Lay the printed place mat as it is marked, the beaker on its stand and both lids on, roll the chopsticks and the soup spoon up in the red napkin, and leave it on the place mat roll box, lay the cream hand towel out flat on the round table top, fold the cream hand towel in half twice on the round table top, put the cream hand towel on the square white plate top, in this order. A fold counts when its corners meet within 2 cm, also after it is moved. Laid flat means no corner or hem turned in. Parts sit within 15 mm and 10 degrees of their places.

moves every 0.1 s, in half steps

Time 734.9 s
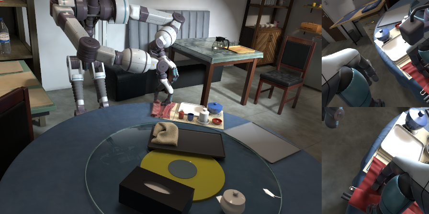C526 R514687671460591507590541486035t521530653i530586655m506586654e405603637 L526665712499600492404501530044t522474653i530409654m506410654e538582830

R500504500e496518505
Re498514504
R499502498
hold
hold
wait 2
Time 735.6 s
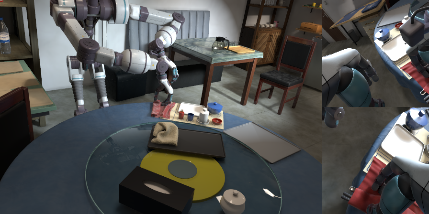C526 R515688671460591507590541486034t521530653i530586655m506585654e405605638 L526665712499600492404501530044t522474653i530409654m506410654e538582830

R500504500e498510504
Rm500501500e497518507
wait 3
R500504500
R500506500
R499506503
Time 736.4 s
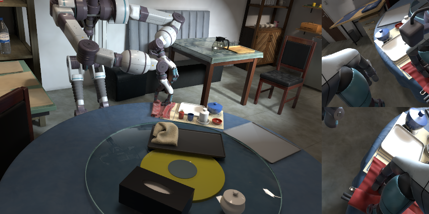C526 R515688671460591507590540486034t521530653i530585655m506585654e404608639 L526665712499600492404501530044t522474653i530409654m506410654e538582830

R499506506i501502500m501502501
R500506507
R500506512
R500506514
R500506514m500503501
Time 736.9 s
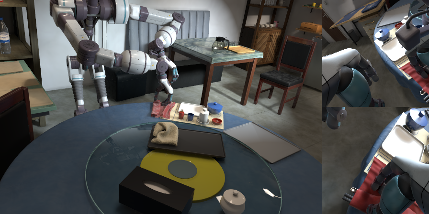C526 R515688672460592507590540486034t521530653i530585654m506585654e404608639 L526665712499600492404501530044t522474653i530409654m506410654e538582830

R500506514i500502501
R500506514
R500506514i500503501
R502506513
R502506513
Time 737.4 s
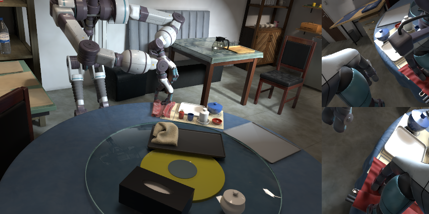C526 R515688675460592507590540486034t521530653i530585655m506585655e405608640 L526665712499600492404501530044t522474653i530409654m506410654e538582830

R500506512
hold
R500506507i500504500
hold
hold
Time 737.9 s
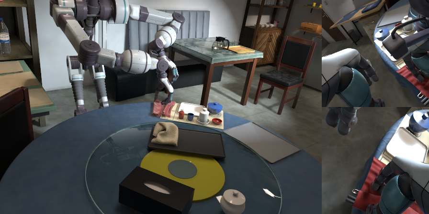C526 R515688676460592507590540486035t521530653i530585654m506586655e406609640 L526665712499600492404501530044t522474653i530409654m506410654e538582830

hold
Ri500503501m501503500
hold
R498504501
R498500501
R500496500m500502501
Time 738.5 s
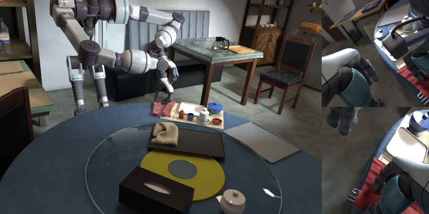C526 R515688677460591507590540486036t521530653i530587655m507588654e405609640 L526665712499600492404501530044t522474653i530409654m506410654e538582830

R500488500
R499478496m499499500
R498470494i500498500m499498500
R497468488
R495466484499500498500t500502500i500497500m500498500
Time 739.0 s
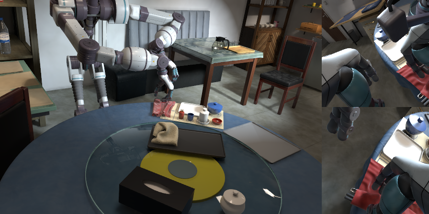C526 R515681675460591507590541486036t521530653i530587655m506587655e405606639 L526665712499600492404501530044t522474653i530409654m506410654e538582830

R485472474498500497500
R475478466498500494500t501506499i500495499m500497499e465486468
R466486455500502493500t501500500i500498500m500499500e449490462
R461488451499502491500t500499500m500499500e442494462
R460492450498502489500i500501500e435498463
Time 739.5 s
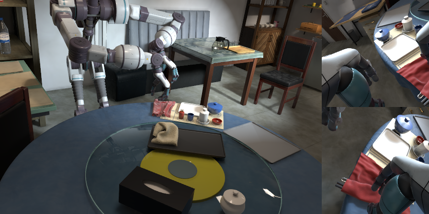C526 R508677665466594505593534485031t522532653i530583655m506584655e395603631 L526665712498600492404501530044t522474653i530409654m506410654e538582830

R460494450498500489500e432500465
R459494448501500490500e433500467
R459492448501502490500e433500470
R459492448498502489500t500501500e432498473
R459492448498502489500e433498477
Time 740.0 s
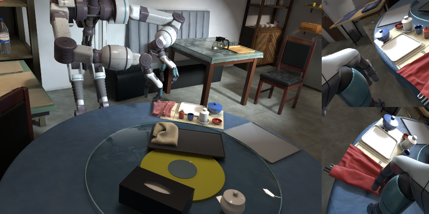C526 R498675652476597504595525483031t522532653i530584655m506584655e378603622 L526665712498600492404501530044t522474653i530409654m506410654e538582830

R457494449499500491500e434498479
R458494451499500491500e434498479
R461494451498502489500
R465492454499502491500
R473494465498502494500
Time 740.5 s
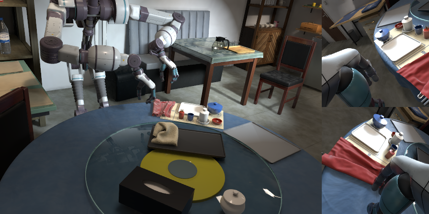C526 R488673639484599503597516482030t522533653i530584655m506584655e361603618 L526665712498600492404501530044t522474653i530409654m506410654e538582830

R483498478499500496500
R492500491
hold
hold
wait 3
L500500500500502500500
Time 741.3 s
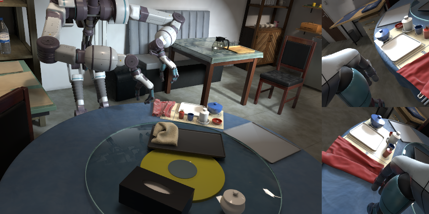C526 R487673638485599503597515482030t522533653i530584655m506584655e357603617 L526665712499600492404501530044t522474653i530409654m506410654e538582830

L500502500502504499500
L500504500502508499500
L501506497503510498500
L501506497505514497500
L499508496507518496500
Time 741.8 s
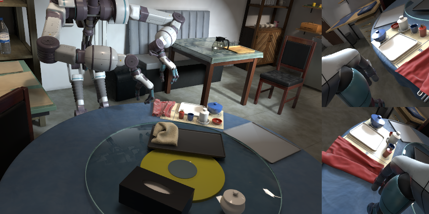C526 R487673638485599503597515482030t522533653i530584655m506584655e357603617 L526666712499600495407501537044t522474653i530409654m506410654e538582830

L502510496507524493500
L502512496509528492500
L502514496509530492500
L501514494511532491500
L502516496511536488500
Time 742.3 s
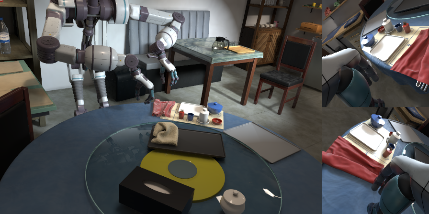C526 R487673638485599503597515482030t522533653i530584655m506584655e357603617 L527669711506600503419504558044t522474653i530409654m506410654e538582831

L502516496513540487500
L504518495513544484500
L504518495515546483500e502492496
L505520497516548480500
L508518495515552479500
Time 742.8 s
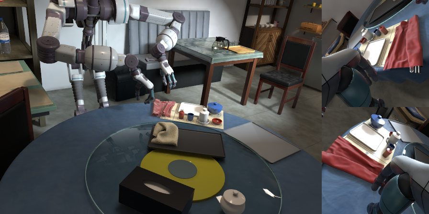C526 R487672638485599503597515482030t522533653i530584655m506584655e357603617 L529673710523597510448504585044t522474653i530409654m506410654e538581830

L508522497516554477500
L509520496517556475500
L509518496516556473500
L511518495516558470500
L511518495515560469500
